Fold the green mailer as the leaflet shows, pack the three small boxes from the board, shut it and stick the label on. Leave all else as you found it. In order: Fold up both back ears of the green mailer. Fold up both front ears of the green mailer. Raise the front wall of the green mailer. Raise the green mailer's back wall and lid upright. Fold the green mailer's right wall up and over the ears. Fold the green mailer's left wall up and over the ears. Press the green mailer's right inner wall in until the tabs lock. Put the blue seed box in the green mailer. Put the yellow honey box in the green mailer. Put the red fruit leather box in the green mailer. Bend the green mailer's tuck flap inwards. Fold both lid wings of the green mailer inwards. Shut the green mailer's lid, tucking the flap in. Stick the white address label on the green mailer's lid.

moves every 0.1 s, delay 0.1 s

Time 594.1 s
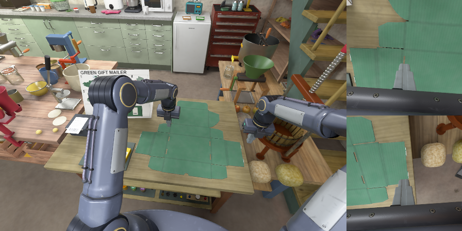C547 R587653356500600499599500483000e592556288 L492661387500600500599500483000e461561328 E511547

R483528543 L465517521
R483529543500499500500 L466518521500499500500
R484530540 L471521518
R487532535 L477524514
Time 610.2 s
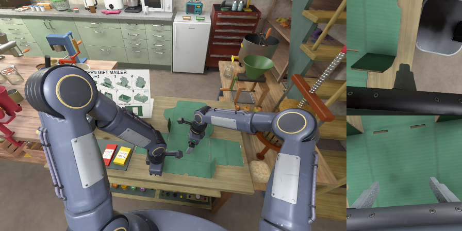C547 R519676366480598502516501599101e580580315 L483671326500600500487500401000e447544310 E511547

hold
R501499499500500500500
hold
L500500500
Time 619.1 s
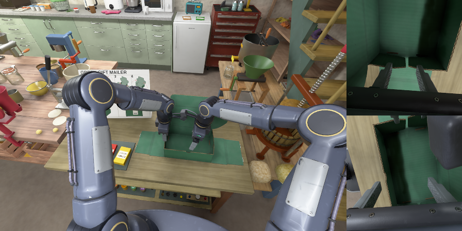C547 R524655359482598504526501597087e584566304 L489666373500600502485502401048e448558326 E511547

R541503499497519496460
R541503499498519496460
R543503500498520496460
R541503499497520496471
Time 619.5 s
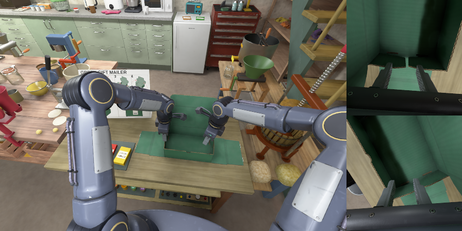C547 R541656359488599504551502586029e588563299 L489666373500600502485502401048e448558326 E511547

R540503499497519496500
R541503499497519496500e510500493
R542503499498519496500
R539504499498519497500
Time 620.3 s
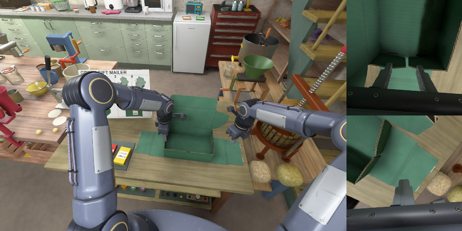C547 R574660358498600501589501545000e594561293 L489666373500600502485502401048e448558326 E511547

R523516497499520499500
R522517497500520500500
R521518497500520500500
R519519496500520499500
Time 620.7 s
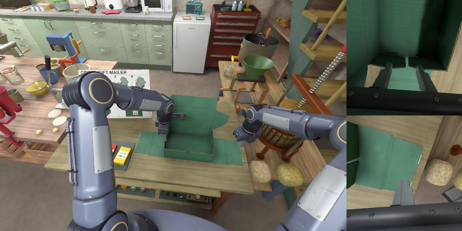C547 R584667357500600500598500518000e596564294 L489666373500600502485502401048e448558326 E511547

R518520497500519499500
R515523497500516500500
R512525497500513500500
R506518498501507500500
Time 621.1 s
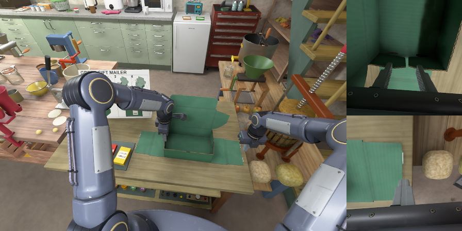C547 R592677356500600499599500489000e598569297 L489666373500600502485502401048e448558326 E511547

R503507499
hold
hold
hold
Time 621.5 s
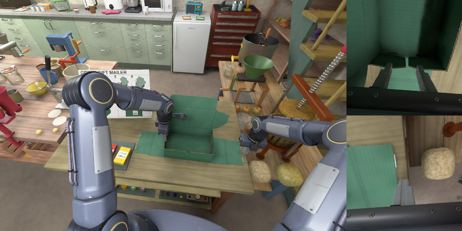C547 R594681356500600500599500485000e598570297 L489666373500600502485502401048e448558326 E511547

hold
hold
R498499500
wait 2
R500499499
hold
R500503500
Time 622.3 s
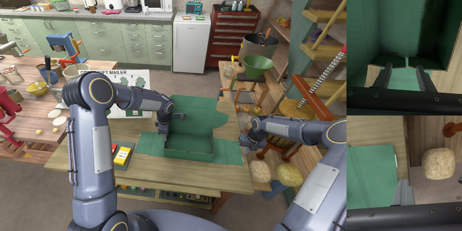C547 R593680356500600500599500486000e598569297 L489666373500600502485502401048e448558326 E511547

R500509502499500500500
R499511503
R495507502
R494503501
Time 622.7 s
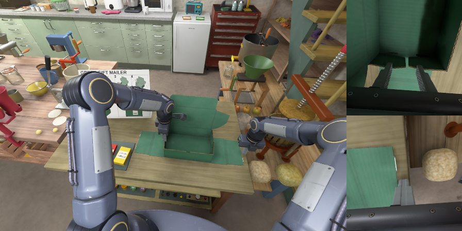C547 R593684357500600499599500486000e598572299 L489666373500600502485502401048e448558326 E511547

hold
R498497499e502501499
R498491499e502498496
R497485500e500494495
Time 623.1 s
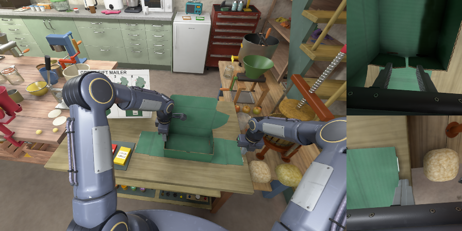C547 R592683357500600499599500485000e598572300 L489666373500600502485502401048e448558326 E511547

R495482500
R493480501501500502500
R489477501501500506500
R485478501502500511500
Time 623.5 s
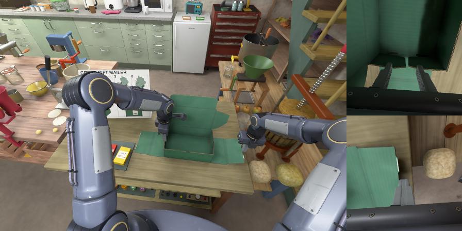C547 R591676357499600500599501485000e598569297 L489666373500600502485502401048e448558326 E511547

R480482502502500515500
R476489502502500517500
R472496503502499518500
R470501503502499518500
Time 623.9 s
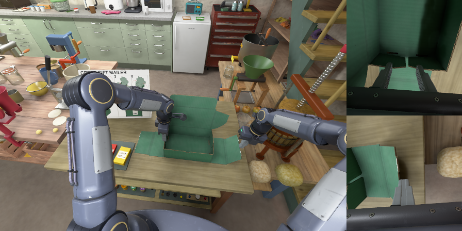C546 R584670358479598503597521486000e602568292 L489666373500600502486502401048e448558326 E511547

R471502503503500518500
R478506503502501514500
R489515501
R497523500
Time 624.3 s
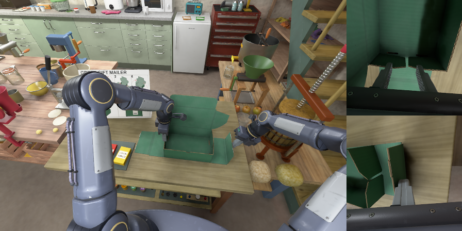C546 R574672360459591505590541487000e608574292 L489666373500600502486502401048e448558326 E511547

R501526499
R499514499500500498500
R494492500500500495500
R488474502501500492500
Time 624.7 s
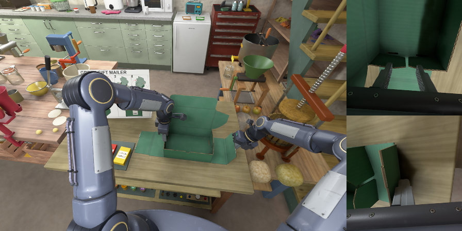C547 R574679360460591505590540487000e609579294 L489666373500600502486502401048e447558326 E511547

R484468503503500490500
R480469505506500487540e475467496
R476471506509501485540
R474475508511502484540
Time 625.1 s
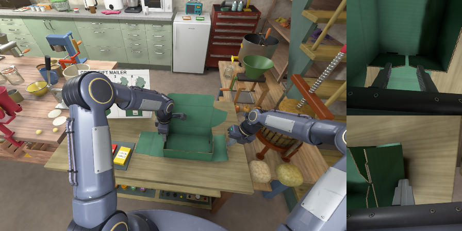C546 R567666361478597511596524488000e597564293 L489665373500600502486502401051e448558326 E511547

R473480508511502484540 L499510495498500500507
R474486508512503484540
R474491509514503485540
R472496509515503489540
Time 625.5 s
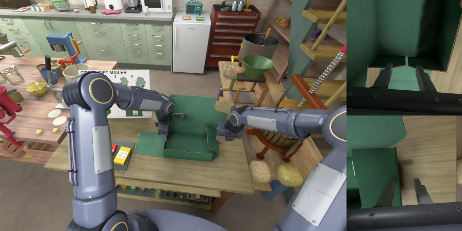C546 R559660364497597525599506487046e585555293 L489666372500600501486501401047e448558327 E511547

R470502509514502493527
R474504507511501497500 L498509497
R485503503
hold
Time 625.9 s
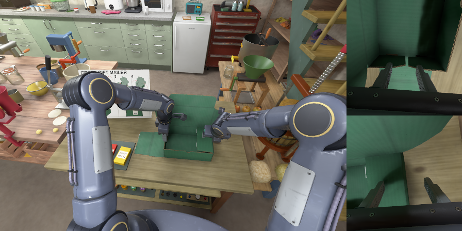C546 R548661367506591541599500486080e567549295 L489666372500600502486502401047e448558326 E511547

hold
hold
R495508503500498499470
R490516507501497499460
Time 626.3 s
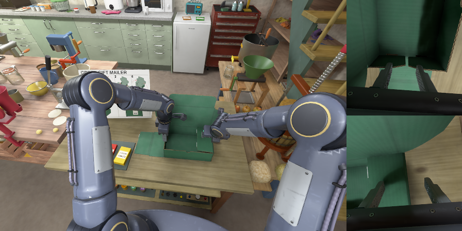C546 R548661367505591541599501486080e565549295 L489666373500600502486502401047e448558327 E511547

R490523507501497499460
R496524504501498499460
R502524500
R505523499500500500471 L498508497
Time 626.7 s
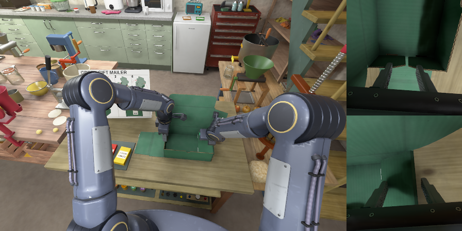C546 R545670370505590542599500490060e559553301 L489666372500600502486502401047e448558326 E511547

R505522499 L498504497
R504520499500500500477 L498500497
R506511499 L498499497
R509503497
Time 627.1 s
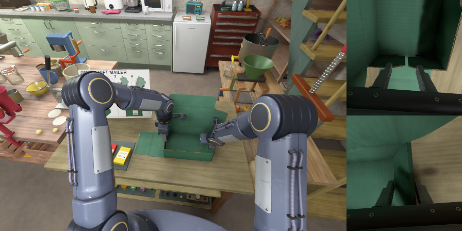C547 R547679369505591542599500490038e554558305 L489665372500600501486501401048e448558326 E511547

R508499498
hold
hold
R500499499500500499492
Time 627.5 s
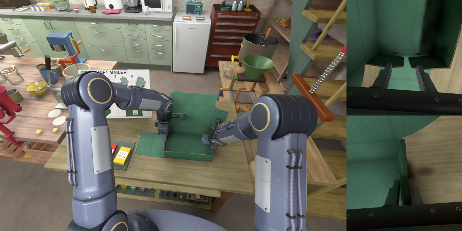C547 R549679369505590542599500489018e554558305 L489665372500600501486500401048e448558326 E511547

hold
R499500499500500500500
R499505500
R499509500
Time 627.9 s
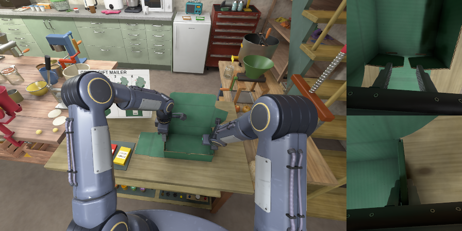C547 R550679369505591542599500489011e554558305 L489665372500600501486501401048e448558326 E511547

R500513499
R500516499
R500516499
hold
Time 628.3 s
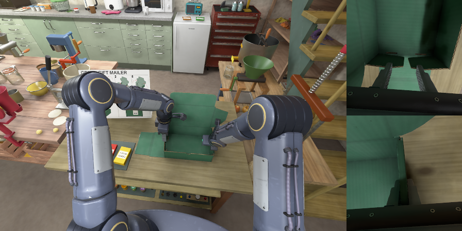C546 R550681369505591542599500489012e554559307 L489665372500600501486501401048e448558326 E511547

hold
hold
R500514500
R500515500
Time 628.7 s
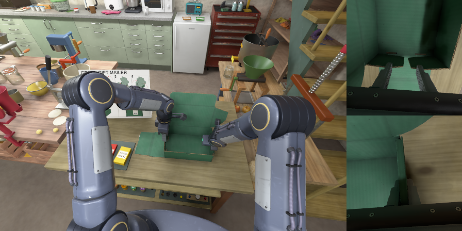C546 R550681369505591541599500489012e555560308 L489665372500600501486500401048e448558327 E511547

hold
hold
hold
R500511500 L500501499
R500506500 L500500499
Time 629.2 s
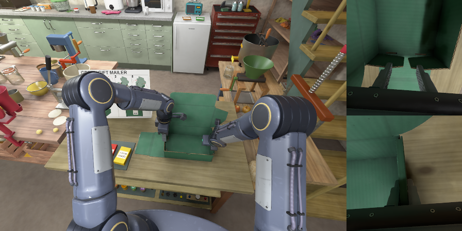C546 R550681369505591541599500489012e556560308 L489665372500600501486500401048e448558327 E511547

R500502501e486501501
R500498501502500499511e490499500
R499496501
R498495501
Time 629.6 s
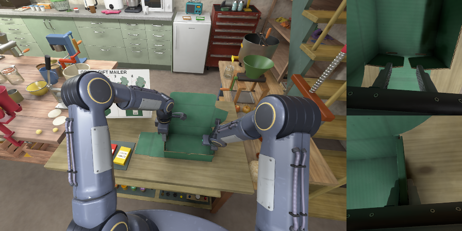C547 R550681368505591540599499489012e558559307 L489665372500600500486500401048e448558326 E511547

R497495501
R497494501
hold
R500498500501500500495
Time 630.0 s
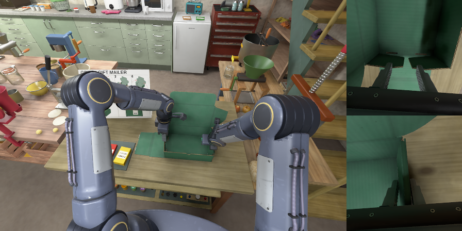C547 R549679369505591542599499489023e556558306 L489665372500600501486501401048e448557325 E511547

R502500499
R503501499
hold
hold
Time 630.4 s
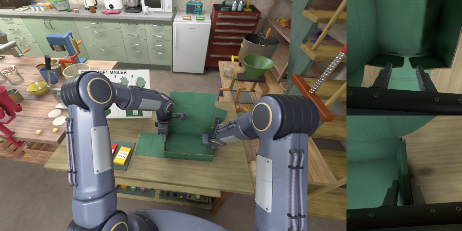C547 R549679369505590542599499489023e555558305 L489665372500600501486501401048e448557325 E511547

hold
R501500499500500500490
hold
hold
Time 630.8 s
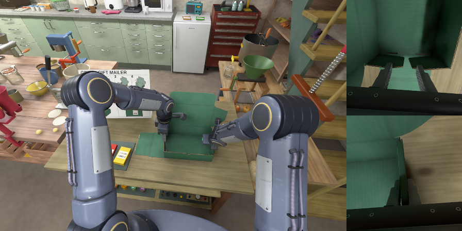C547 R550679369505590542599499489010e555558306 L489665372500600501486501401048e448557326 E511547

hold
R499502499
R500507499
R500512499
R500517499
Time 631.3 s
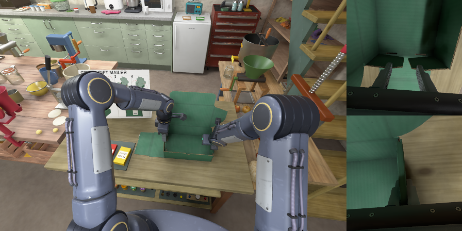C546 R549679369505590543599500490010e555558306 L489665372500600501486501401048e448558326 E511547

R500516499
R501516499
hold
hold
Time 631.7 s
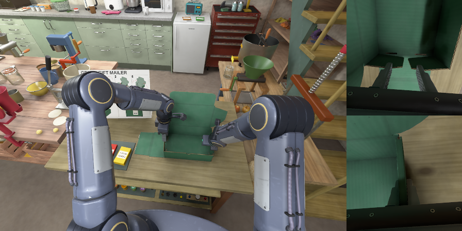C546 R550681369505591542599500490010e555559307 L489665372500600501486501401048e448558326 E511547

hold
hold
R500505500 L501500499
R500498500501500500513
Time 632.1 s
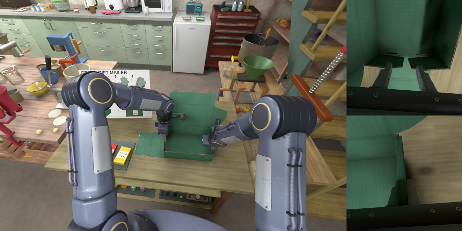C546 R550681369505591541599500490010e556560308 L489665372500600501485501401048e448558326 E511547

R498494501 L500499499
R497492501
R496492501
R499495500
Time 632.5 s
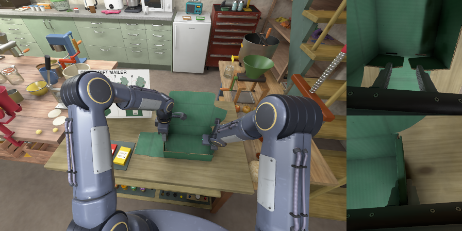C547 R549679369505591541599500490015e557559306 L489665372500600501486500401048e448557325 E511547

R502499500501500500495
R504501499
hold
hold
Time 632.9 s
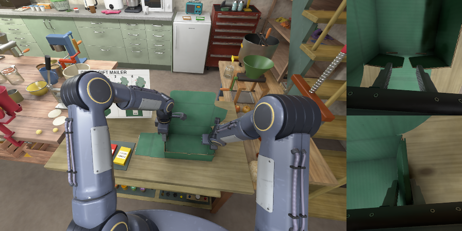C547 R549679369504591542599500490018e556558305 L489665371500600501485500401048e448557325 E511547

hold
R501500499500501499492
hold
R499500500500500500500 L500501499
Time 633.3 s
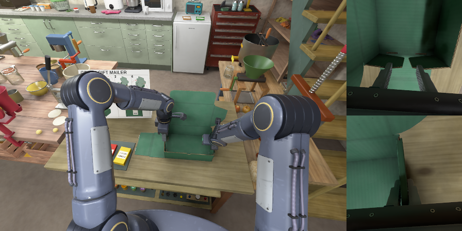C547 R550679369505591542599499489011e555558305 L489665372500600501485500401048e448557325 E511547

hold
R499501500
R499505500
R500510499
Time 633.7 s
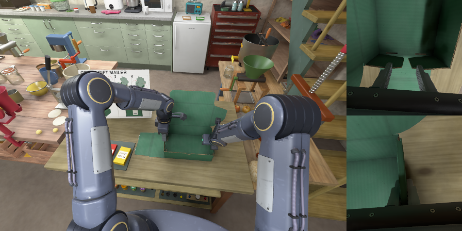C547 R549679369505591542599500490011e556558306 L489665372500600501486501401048e448557325 E511547

R500514499
R501515499
R501515499
hold
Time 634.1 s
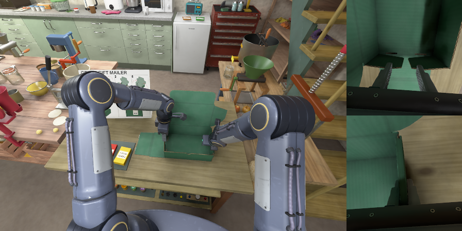C546 R550681369504591542599500490011e556560307 L489665372500600501485501401048e448558326 E511547

hold
R501512500
hold
hold
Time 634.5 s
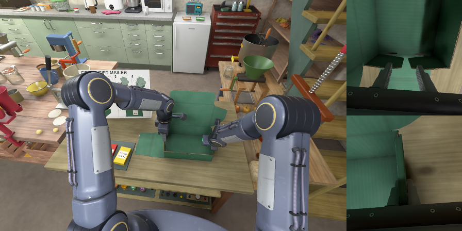C546 R550681369504591540599500490011e558560308 L489665372500600501485501401048e448558326 E511547

R501513501
R501514501
R501515501
hold
hold
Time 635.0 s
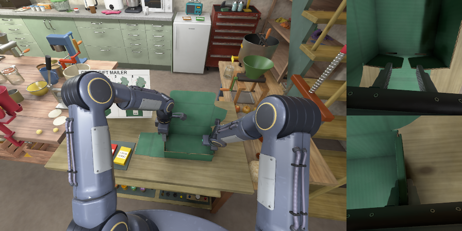C546 R550681369505591540599500490011e559560308 L489665372500600501485501401048e448558326 E511547

R499514501
hold
hold
hold
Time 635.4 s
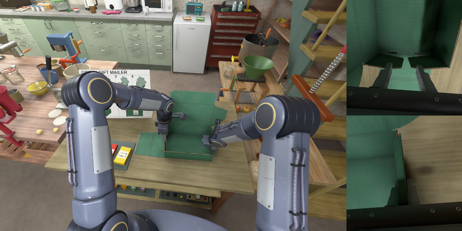C546 R550682369505592540599499489011e559560308 L489665372500600501486501401048e448558326 E511547

hold
hold
R499506501 L502502499
R499499501503500499518 L502503499
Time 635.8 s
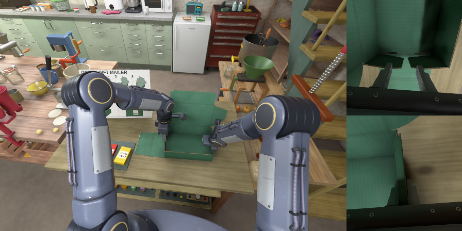C546 R550682369505592540599499489011e559560308 L489665372500600501486501401048e448558326 E511547

R499496502505499496500e462495497
R501493502506498492500e449494495
R500491502505497490500e443496493 L499503500
R500490502505498489500e444498492
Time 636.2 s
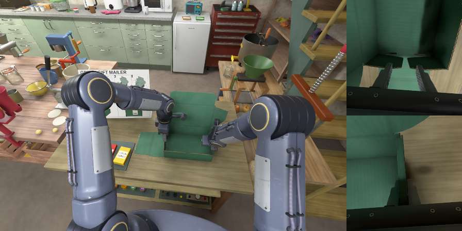C547 R550680368508591542599495490015e552559306 L489665372499600501486500401047e448557326 E511547

R500493502504499492500e462500494
R501497500e482501498
Re494501500
L500502499
